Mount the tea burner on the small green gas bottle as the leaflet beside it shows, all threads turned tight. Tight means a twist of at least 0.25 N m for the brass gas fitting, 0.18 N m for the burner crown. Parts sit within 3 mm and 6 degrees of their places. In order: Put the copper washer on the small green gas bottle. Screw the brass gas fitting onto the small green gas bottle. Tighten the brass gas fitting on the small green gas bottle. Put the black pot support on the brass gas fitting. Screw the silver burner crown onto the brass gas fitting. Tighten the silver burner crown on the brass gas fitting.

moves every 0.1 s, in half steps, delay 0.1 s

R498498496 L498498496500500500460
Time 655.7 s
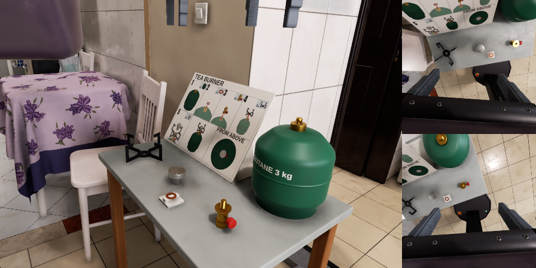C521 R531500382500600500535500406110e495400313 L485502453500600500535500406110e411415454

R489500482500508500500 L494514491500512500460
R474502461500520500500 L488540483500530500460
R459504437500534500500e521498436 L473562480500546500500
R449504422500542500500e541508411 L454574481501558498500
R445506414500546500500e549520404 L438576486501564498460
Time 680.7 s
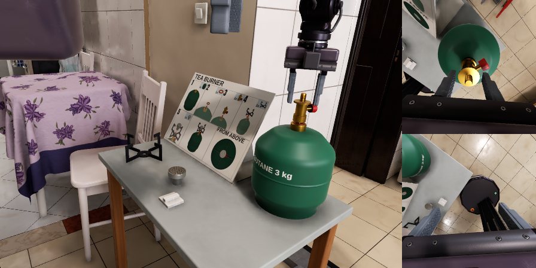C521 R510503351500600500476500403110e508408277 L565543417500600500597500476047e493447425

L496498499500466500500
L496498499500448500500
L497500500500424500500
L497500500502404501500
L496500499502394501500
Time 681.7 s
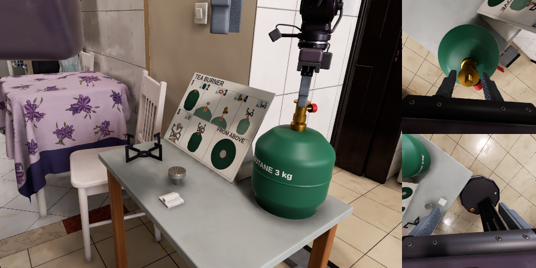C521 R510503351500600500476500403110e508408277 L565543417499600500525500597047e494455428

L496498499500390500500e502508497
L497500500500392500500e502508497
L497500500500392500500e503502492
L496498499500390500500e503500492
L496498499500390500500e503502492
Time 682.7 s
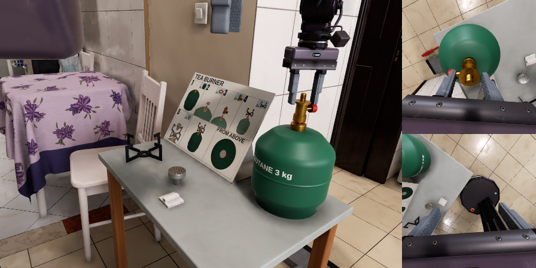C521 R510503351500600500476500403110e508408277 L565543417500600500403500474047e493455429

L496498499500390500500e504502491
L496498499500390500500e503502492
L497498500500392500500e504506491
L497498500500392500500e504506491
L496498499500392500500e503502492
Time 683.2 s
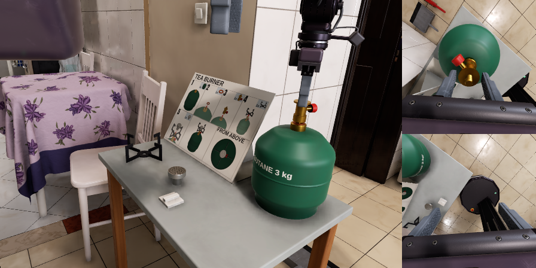C521 R510503351500600500476500403110e508408277 L566543417500600500474500403047e494455428

L494500501500392500500e503502492
L494498501500392500500
L496498499500398500500
L497500500500436500500e504512495
hold
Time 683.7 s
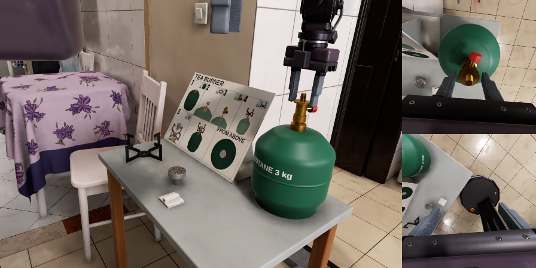C521 R510503351500600500476500403110e508408277 L565543417500600500565500424047e494457429

hold
hold
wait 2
L496498499500502500486
L496498499500504500500
L496498499500510500500
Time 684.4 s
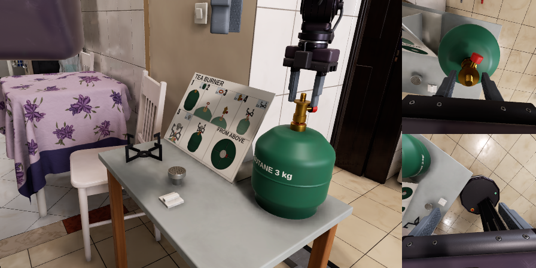C521 R510503351500600500476500403110e508408277 L565543417500600500567500426047e494457429

L496498499500518500500
L496498499500534500500
L496500499500552500500
L496500499500576500500
L496498499498598499492
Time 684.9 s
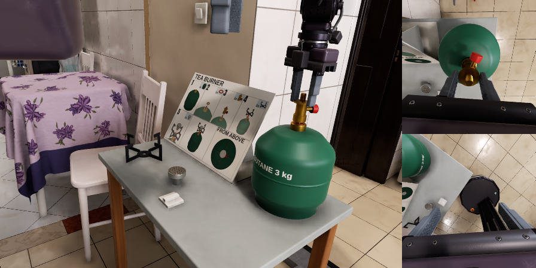C521 R510503351500600500476500403110e508408277 L565543417500600500545500411039e494456428

L496500499498606499500e500476490
L496500499500608500500
L496498499500608500500e502492491
L496498499500608500500
L496498499500608500500e504502491
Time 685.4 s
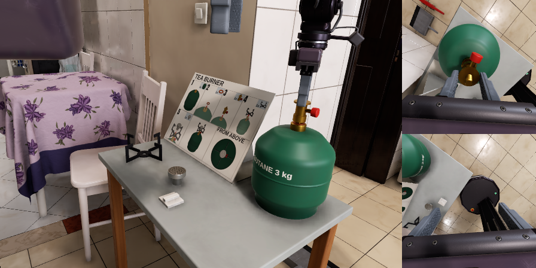C521 R510503351500600500476500403110e508408277 L565543417500600500450500413039e493450427

L496498499500608500500e505510494
L496498499500608500500e505510494
L496498499500608500500e505508494
L496498499500608500500e505508494
L496498499500610500500
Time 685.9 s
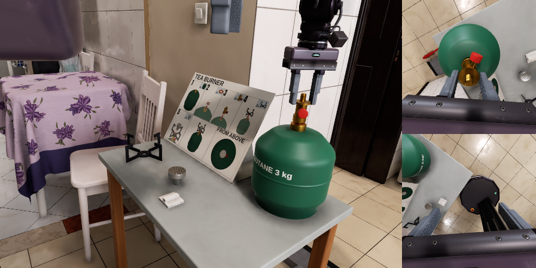C521 R510503351500600500476500403110e508408277 L565543417500600500400500499039e493450427

L496498499500610500500e506504489
L496498499500608500500e506510492
L496498499500608500500e506510492
L496498499500610500500e506510492
L496498499500608500500
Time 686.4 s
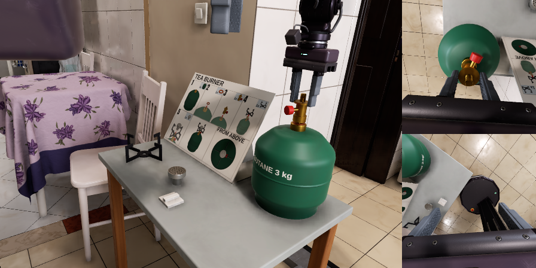C521 R510503351500600500476500403110e508408277 L565543417500600500450500586039e493450427

L496498499500608500500e506504489
L496498499500610500500e506510492
L496498499500610500500e506508492
L496498499500608500500e506504489
L496498499500608500500e504504491
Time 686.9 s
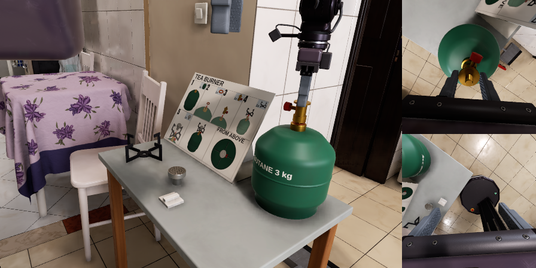C521 R510503351500600500476500403110e508408277 L565543417500600500550500587039e493450427

L496498499500608500500e505508494
L496498499500608500500
L496498499500610500500
L496498499500602500500
L496498499500562500500
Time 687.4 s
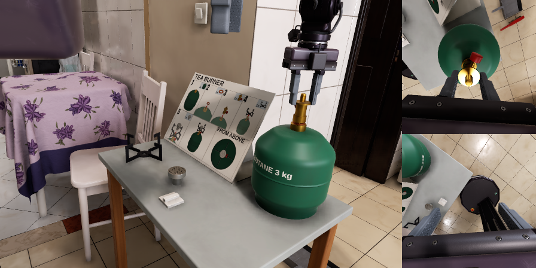C521 R510503351500600500476500403110e508408277 L565544417500600500600500501039e493448426

L496498499500522500500
hold
hold
L496498499500496500510
L496498499500494500508
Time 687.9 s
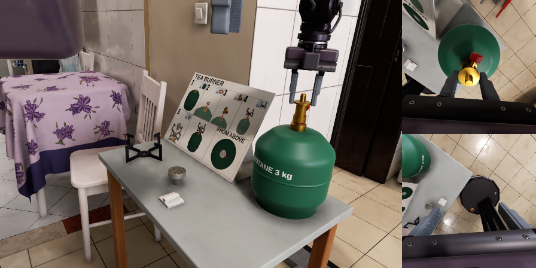C521 R510503351500600500476500403110e508408277 L565544417500600500596500473039e493446425

L496498499500490500500
L496498499500482500500
L497500500500466500500
L497500500500448500500
L497498500500424500500
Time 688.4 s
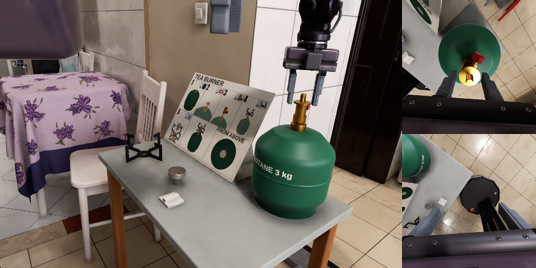C521 R510503351500600500476500403110e508408277 L565544417500600500599500489047e493447425

L497498500500402500500
L497498500500394500500
L496500499500392500500
L496498499501392498500
L496498502501392498500
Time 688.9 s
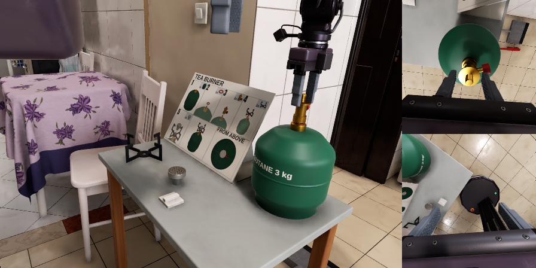C521 R510503351500600500476500403110e508408277 L565544417500600500570501571047e493453428

L497498500500392500500e505516494
L496500499500392500500e506506489
L497498498500392500500e504504491
L496498499500392500500e504502491
L496500499500392500500e503502492
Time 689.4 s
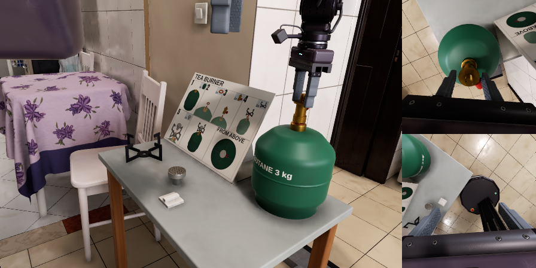C521 R510503351500600500476500403110e508408277 L565543417500600500474500597047e493456429

L496498499500392500500e504504491
L496498499500390500500e504504491
L496498499500390500500e504502491
L496498499500392500500e504502491
L497498500500392500500
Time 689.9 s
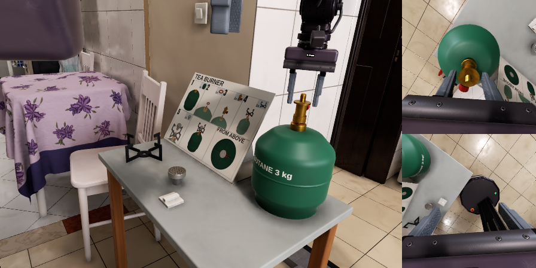C521 R510503351500600500476500403110e508408277 L565544417500600500403500526047e493455429

L497498500500392500500e502508497
L494500501500392500500e503498492
L496498499500392500500e503500492
L496498499500392500500e506504489
L497498500500390500500e506504489
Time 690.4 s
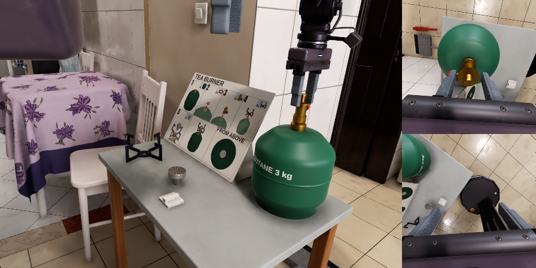C521 R510503351500600500476500403110e508408277 L565544417500600499429500430047e493455429

L496500499500390500500e504504491
L496500499500392500500e504504491
L497498500500392500500
L497496500501392498500
L494500501500400500500e505516494
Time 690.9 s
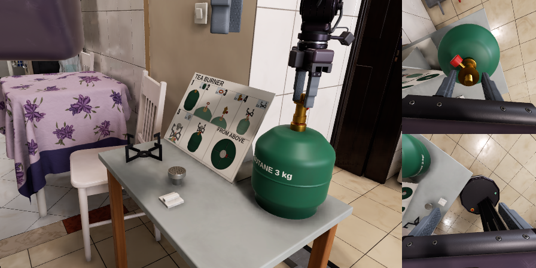C521 R510503351500600500476500403110e508408277 L565543417500600500525500403047e493456429

L494500501500438500500
L496498499
L496498499500498500500
hold
L496500499500500500500
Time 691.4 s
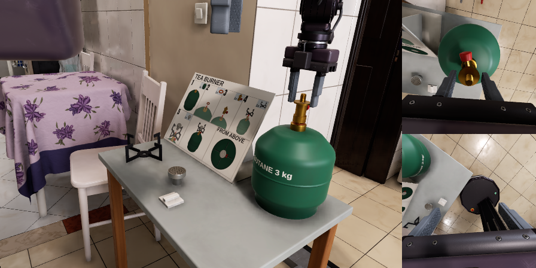C521 R510503351500600500476500403110e508408277 L565543417500600500567500426047e493458429

L496500499500500500486
L496498499500502500500
L496498499500504500500
L496498499500510500500
L496498499500520500500
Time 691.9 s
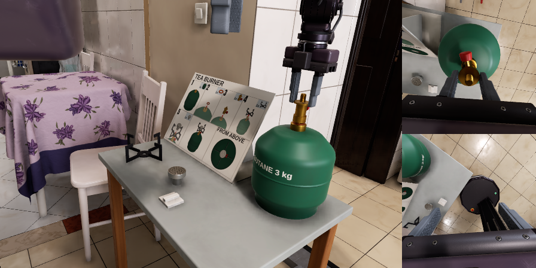C521 R510503351500600500476500403110e508408277 L565544417500600500566500425039e494458429

L496498499500534500500
L496498499500550500492
L496498499500576500500
L496498499500598500500
L497498498500606500500
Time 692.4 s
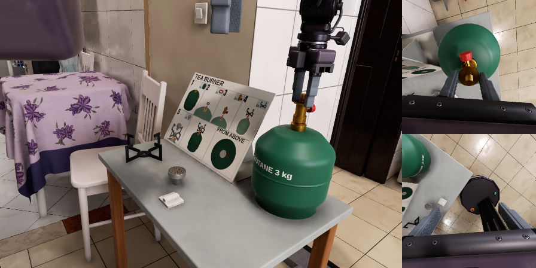C521 R510503351500600500476500403110e508408277 L565544417500600500520500402039e493456429

L497498498500608500500e502476484
L497498498500610500500
L497498498500610500500e502492491
L497498498500608500500e504506495
L497498498500608500500e505508494
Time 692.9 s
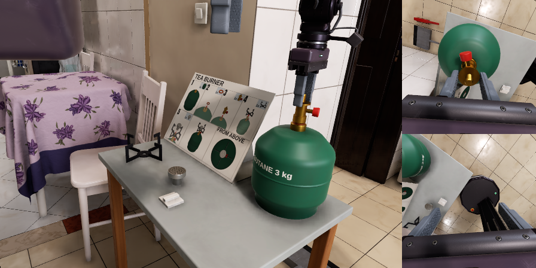C521 R510503351500600500476500403110e508408277 L565544417500600500425500434039e493450427

L497498498500608500500
L497498498499608502500e503506492
L497498498499608502500e505514494
L497498498499608502500e503506492
L494498498500608500500e506502489
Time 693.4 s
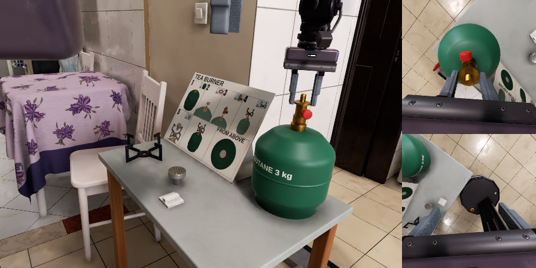C521 R510503351500600500476500403110e508408277 L565544417500600500405500531039e493450427

L494498498500608500500e505508494
L494498498500608500500e506510492
L494498498500608500500e507504488
L494498498500608500500e507504488
L494498498500608500500e505508494
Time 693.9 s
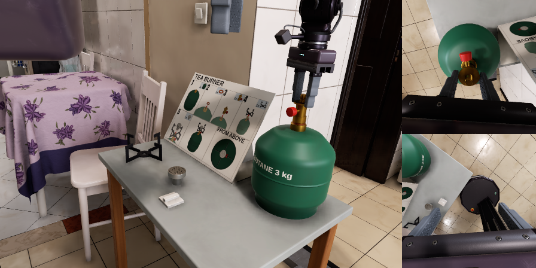C521 R510503351500600500476500403110e508408277 L565544417500600500479500598039e493450427

L494498498500610500500e506510492
L496498499500610500500e506506489
L496498499500608500500e506504489
L496498499500608500500e506510492
L496498499500608500500
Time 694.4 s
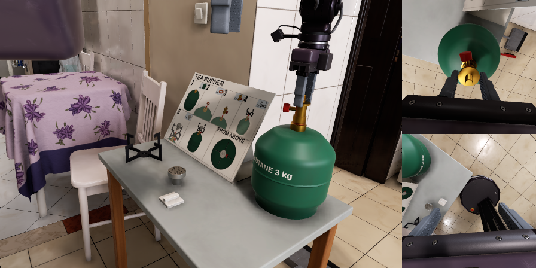C521 R510503351500600500476500403110e508408277 L565544417500600500574500567039e493450427

L496498499500608500500e503496490
L496498499500608500500
L496498499500602500500
L496498499500564500500
hold
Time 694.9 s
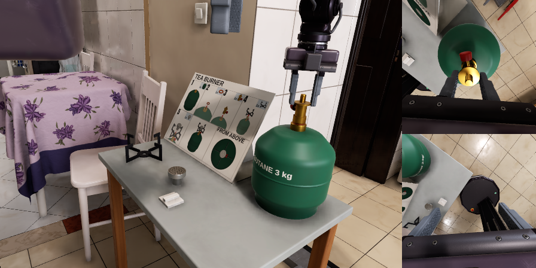C521 R510503351500600500476500403110e508408277 L565544417500600500597500476039e493447425

hold
hold
L496498499500498500510
L496498499500494500508
L496498499500488500500
L496498499500482500500
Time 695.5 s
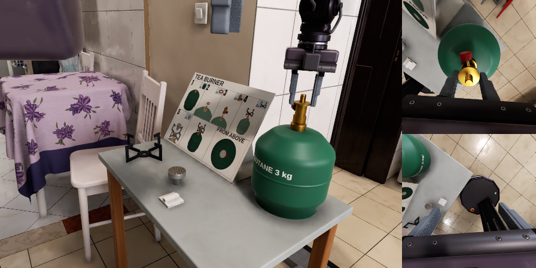C521 R510503351500600500476500403110e508408277 L565544417500600500597500476039e493446425

L496498499500468500500
L497498500500448500500
L497500500500424500500
L497500500500402500500
L496498502500394500500
